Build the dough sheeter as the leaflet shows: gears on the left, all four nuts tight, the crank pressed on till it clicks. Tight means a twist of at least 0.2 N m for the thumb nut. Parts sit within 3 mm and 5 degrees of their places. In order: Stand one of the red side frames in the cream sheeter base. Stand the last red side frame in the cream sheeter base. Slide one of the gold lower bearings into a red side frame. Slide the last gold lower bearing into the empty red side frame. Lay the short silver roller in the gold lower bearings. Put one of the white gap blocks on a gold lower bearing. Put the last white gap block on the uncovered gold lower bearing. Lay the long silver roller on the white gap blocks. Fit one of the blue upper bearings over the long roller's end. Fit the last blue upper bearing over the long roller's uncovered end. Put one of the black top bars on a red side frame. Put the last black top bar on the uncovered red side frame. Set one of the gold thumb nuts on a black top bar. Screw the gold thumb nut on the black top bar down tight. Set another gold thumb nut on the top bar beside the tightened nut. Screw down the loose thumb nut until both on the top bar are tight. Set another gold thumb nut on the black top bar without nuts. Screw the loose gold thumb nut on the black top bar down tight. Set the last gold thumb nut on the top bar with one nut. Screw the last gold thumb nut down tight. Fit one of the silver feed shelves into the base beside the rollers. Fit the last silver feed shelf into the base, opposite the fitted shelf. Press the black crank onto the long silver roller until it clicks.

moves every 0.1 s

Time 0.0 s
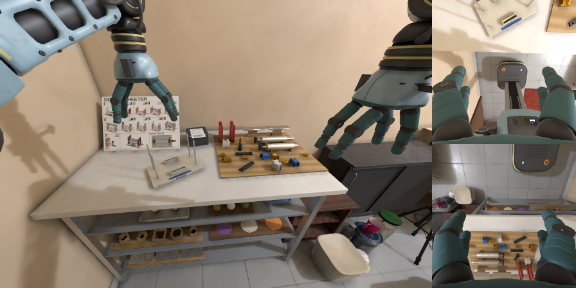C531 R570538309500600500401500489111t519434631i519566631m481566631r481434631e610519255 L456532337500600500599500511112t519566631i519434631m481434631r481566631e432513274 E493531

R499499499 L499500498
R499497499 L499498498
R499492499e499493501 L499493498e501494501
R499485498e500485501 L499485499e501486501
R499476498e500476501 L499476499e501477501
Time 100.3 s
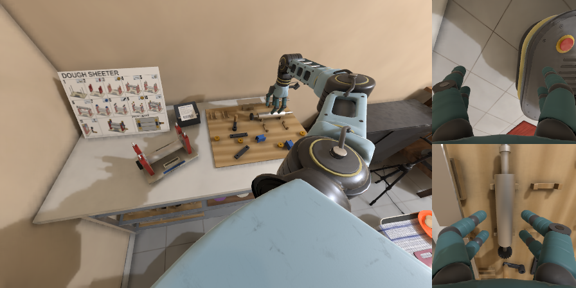C552 R575620404500600500516500401051t519466631i519534631m481533631r481466631e580553328 L440746186500600500572500570112t519566631i519434631m481434631r481566631e445617170 E456552

hold
R500499499
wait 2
R500507499
R500515498
R500522498
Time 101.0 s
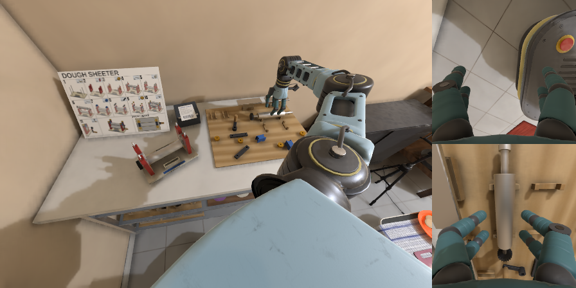C552 R575622404500600500516500401051t519466631i519534631m481533631r481466631e579554329 L440746186500600500572500570112t519566631i519434631m481434631r481566631e445617170 E456552

R500523498
R500521498500501500500
R500517498t500505500i500495500m500495500r500505500
hold
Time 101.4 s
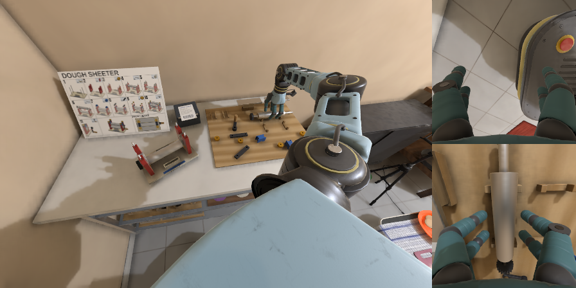C552 R575629404500600500515500401047t519468631i519532631m481532631r481468631e578555330 L440746186500600500572500570112t519566631i519434631m481434631r481566631e445617170 E456552

R500505499t500505500i500495500m500495500r500505500
R500501499t500505500i500495500m500495500r500505500
Rt500505500i500495500m500495500r500505500
Rt500505500i500495500m500495500r500505500
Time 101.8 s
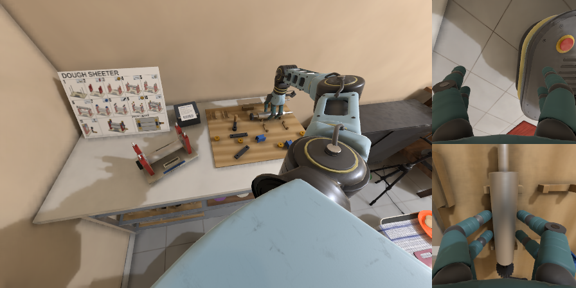C552 R575630404500600500515500401035t519475631i519526631m481526631r481474631e578555330 L440746186500600500572500570112t519566631i519434631m481434631r481566631e445617170 E456552

Rt500505500i500495500m500495500r500505500
Rt499500500i500498500m500501500r500505500
Rt500501500m500498500r500502500
Rt500510497i500484495m500484495r500514495
Rt500520493i500471488m500470488r500527489
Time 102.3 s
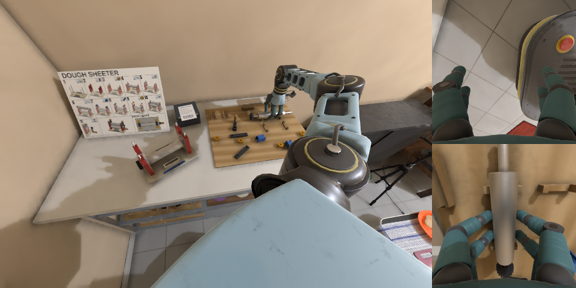C552 R575630404500600500515500401030t518477631i519524631m481524631r481477631e578555330 L440746186500600500572500570112t519566631i519434631m481434631r481566631e445616170 E456552

Rt500525489i500463481m500463481r500535482
Rt500523490m500464482
Ri500464482
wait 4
R500497498
hold
hold
hold
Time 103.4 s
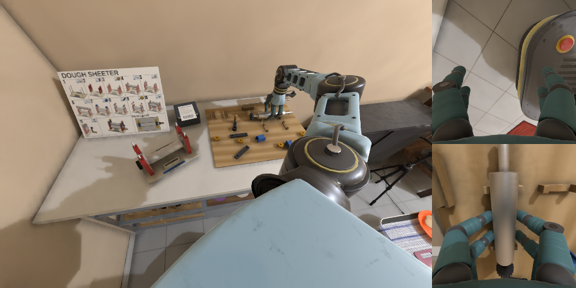C552 R575630404500600500515500401029t518478630i519523631m481524631r481478630e578555329 L440746186500600500572500570112t519566631i519434631m481434631r481566631e445616169 E456552

R499481497
R496465496501499500500
R487448492501498500500
R477442486501497500500
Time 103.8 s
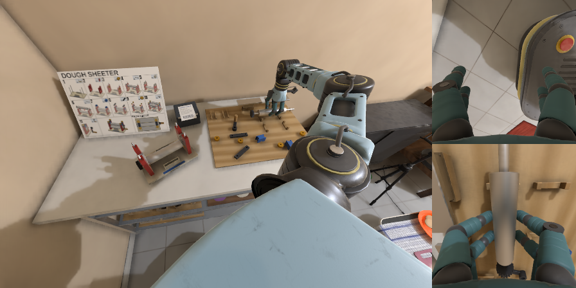C552 R574623403500600500516500401029t518478630i519524631m481524631r481478630e581554327 L440746186500600500572500570112t519566631i519434631m481434631r481566631e445616169 E456552

R463444480500495500500
R452452474500494500500
R443464470499493500500
R438474467499493500500
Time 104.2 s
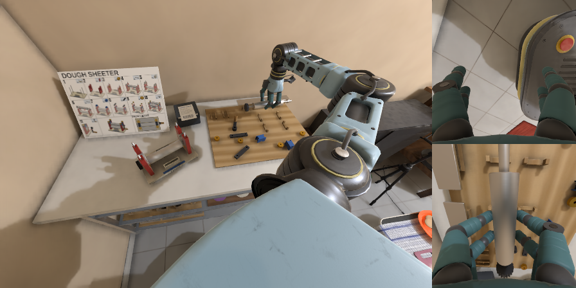C552 R563609398500600501521501402029t518478630i519524631m481524631r481478630e585552323 L440746186500600500572500570112t519566631i519434631m481434631r481566631e445616170 E456552

R434482465499493500500
R433485464500493501500
R433487463500493501500
R433487463499493501500
